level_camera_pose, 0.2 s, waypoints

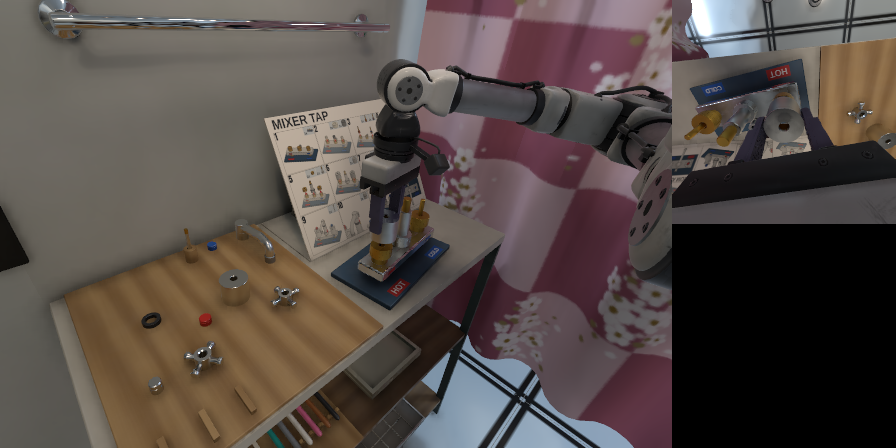R 103 310 518, 1 100 -1, -64 0 -77, 48. Base. Camera 451, 3 53 85, 100 -5 0
R526578380501600499436500423048 B500500500

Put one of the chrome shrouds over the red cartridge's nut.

R526581379501600499436500423038
